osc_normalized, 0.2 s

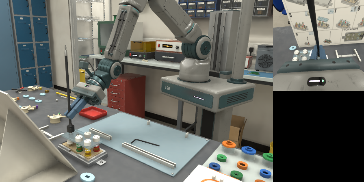R 711 52 116, 79 23 -57, 29 -96 1, 7. Camera 922 724 385, -56 -79 -27, -82 57 2

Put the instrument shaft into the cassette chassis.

[0.001, -0.001, -0.016, 0.000, 0.000, 0.000, 1.00]
